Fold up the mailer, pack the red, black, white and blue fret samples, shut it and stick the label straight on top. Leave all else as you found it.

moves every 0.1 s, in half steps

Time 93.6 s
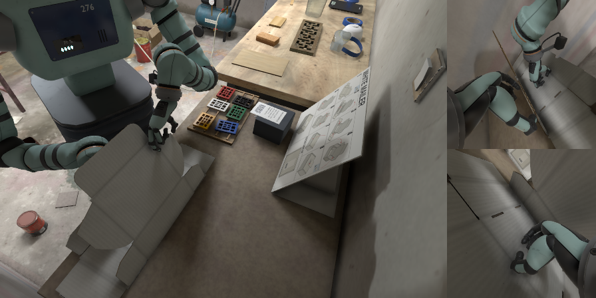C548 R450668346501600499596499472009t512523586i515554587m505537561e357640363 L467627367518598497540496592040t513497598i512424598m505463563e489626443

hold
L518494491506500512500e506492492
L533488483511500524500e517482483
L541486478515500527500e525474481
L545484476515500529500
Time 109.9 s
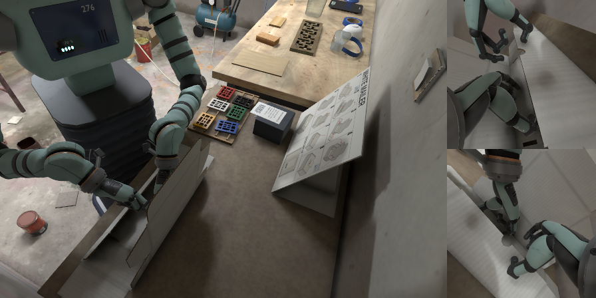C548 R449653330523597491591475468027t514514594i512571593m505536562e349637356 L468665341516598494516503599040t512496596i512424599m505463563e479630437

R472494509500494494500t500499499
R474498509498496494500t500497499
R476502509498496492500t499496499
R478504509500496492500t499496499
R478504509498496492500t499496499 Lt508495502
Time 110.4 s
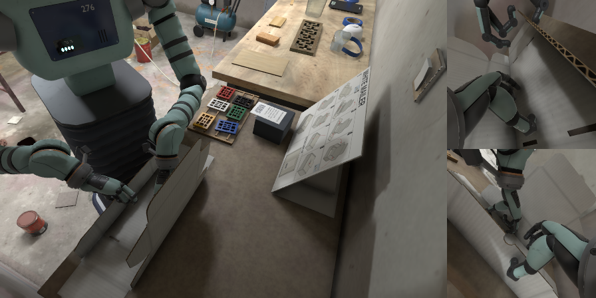C548 R442652333530595491591468473030t513511592i512571593m505536562e338637359 L468665341516598494516503599039t512496596i512424599m505463563e479630437

R484504507498496494500
hold
Lt508494502
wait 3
R500500496
hold
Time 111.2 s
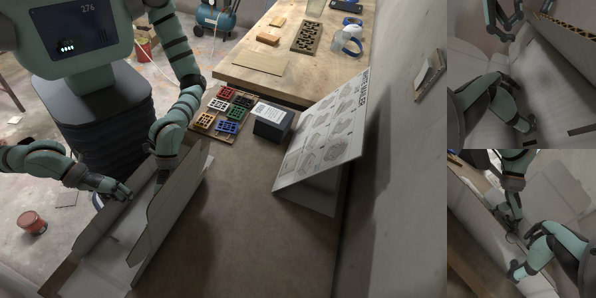C548 R439653335533594491591466475033t513508592i512571593m505536562e335636360 L468665341517598494516503599039t512496596i512424599m505463563e479630437

R500500498
R500500498
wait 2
Rt500503499i500496499 L502498500t508495504i500497503
R500496498t500505499i501491499 L502470498t509498509i500492507
R492480502i501495499e496500506 L502440498t505505508i500490505
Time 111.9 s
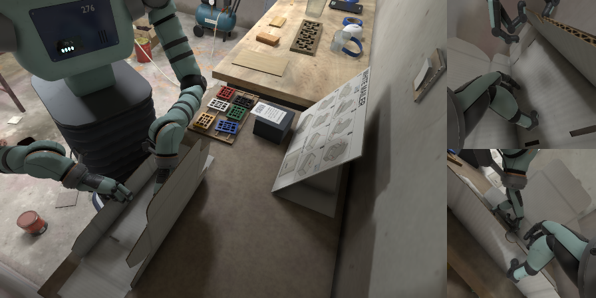C548 R439653334533594491591466475028t513511591i513567592m505536562e335636360 L468662341516599494515504599039t519493600i512420603m505463563e480630437

R484464509t501504499i501496499 L502420506t499514504i501494502
R490460508500498506500t501505500i501496500 L503420522498498502500t495515500i501496499
R508466500503494514500 L505434538502498504500t494511498
R532478487505490522500 L512456562504496510500t495506498
R549488476505486530500 L517474583507496514500i500499500
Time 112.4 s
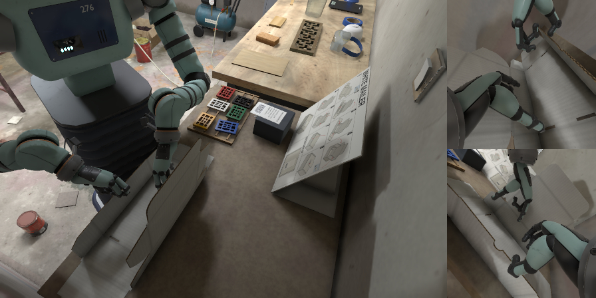C548 R440645333524597494594475478019t514517591i514561592m505536562e340634352 L469644349512599494513505599059t514509604i513412604m505463563e483629440

R557488474505486532500t500498500 L520480595507496514500
R557488476505486532500t500502499i500495499m500500499 L518484601509494514500
R549502480505488530500t500499500i499500500m499500500 L510494600508496512500
R539520482505490526500t500502499i500498499m499500500 L500508596508498510500
R524536491503492514500t500501500i499503500m500500501 L489522586508500506500
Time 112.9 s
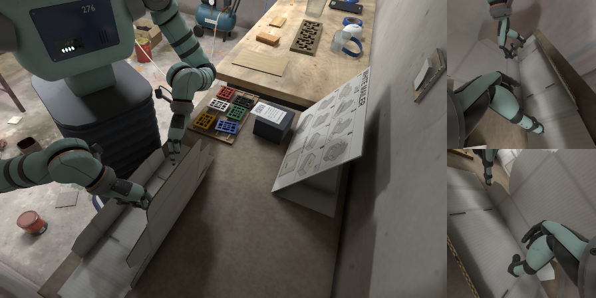C548 R454647327495600500599505490018t514517590i514559591m505536562e363624335 L472643375501600499509500600061t513510603i513411604m505463563e487632462

R508548498500496504500t500501500i500502500 L483534579508502502500e481512577
R500554500 L479540575506504500500
R498556500 L479538571506504500500
R498554500 L484532559
R498552502 L488524544504502500500
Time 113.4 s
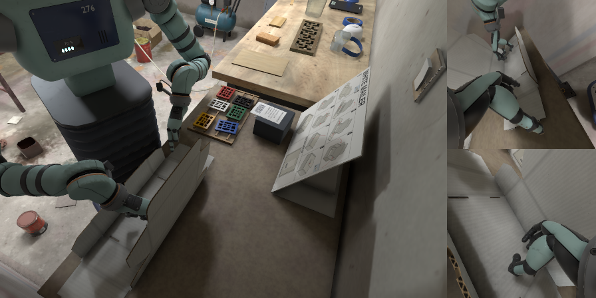C548 R455661326493600501599507492018t514518590i514561591m505537563e364627339 L468652394501600504511496599061t513510603i513411604m505463563e481633483

R498540502 L491512526
R498528502
R498522500
R496526500
Ri499502504
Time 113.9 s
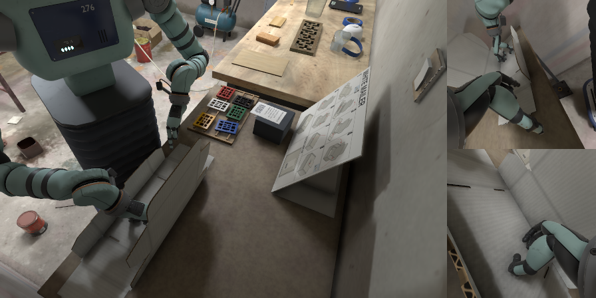C548 R455667326495600500600505491017t514518590i514559588m505537563e363629341 L467654398501600505512495599061t513510603i513411604m505463563e480633486

R496524500 L502500498
Rt501502501i500500503m500500499
Rt501506500i500497502m500500497
Rt501509499i501494501
Rt501508499m500500497
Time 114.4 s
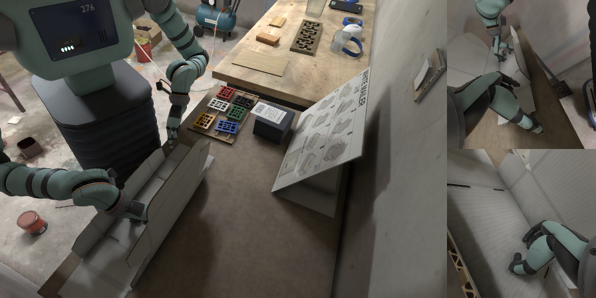C548 R455667326496600500600504491014t514521589i515559588m505537561e363629341 L467654398501600505512495599061t513510603i513411604m505463563e480633486

Rt500505500m500500497
Rt500500501i500498503 L500496496
Rt500498502i499500504m500500497
Rt500496502
Ri499501504m500500498
Rt500495502i499502504
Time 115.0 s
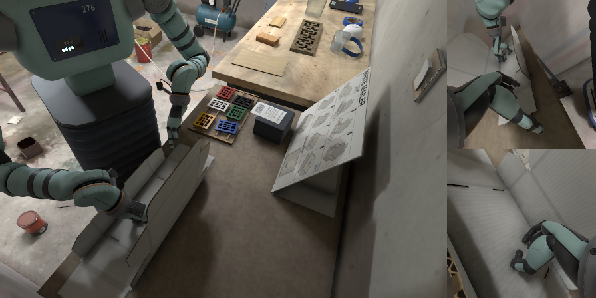C548 R456668326496600500600504491009t514525588i515557587m505537556e364629341 L467654398501600505512495599061t513510603i513411604m505463563e480633486

Rt500495502m500500501 L496506500
Ri499503504m500500502 L490524500
Rt500495502m500500503 L472530505
Rm500500503 L448524510500502500500e452516514
L440516506
